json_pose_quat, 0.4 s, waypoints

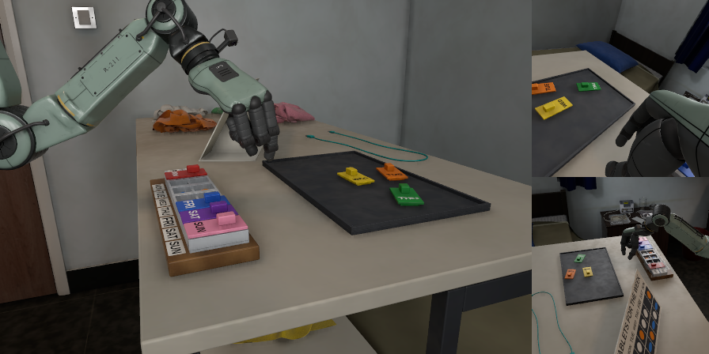R 575 -103 85, 24 13 -96, 44 -90 -1, 13, tips 19 34 148, 20 79 150, 8 53 87, -14 49 79. Base. Camera 448 -745 230, 20 94 -29, 98 -22 -3
{"arm": {"position": [0.575, -0.103, 0.085], "rotation": [0.036, -0.965, -0.222, -0.135], "gripper": 0.013, "thumb": [0.019, 0.034, 0.148], "index": [0.020, 0.079, 0.150], "middle": [0.008, 0.053, 0.087], "ring": [-0.014, 0.049, 0.079]}, "base": [0.000, 0.000, 0.000]}

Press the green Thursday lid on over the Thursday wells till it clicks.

{"arm": {"position": [0.715, -0.164, 0.081], "rotation": [0.048, -0.885, -0.453, -0.097], "middle": [0.008, 0.053, 0.089]}}
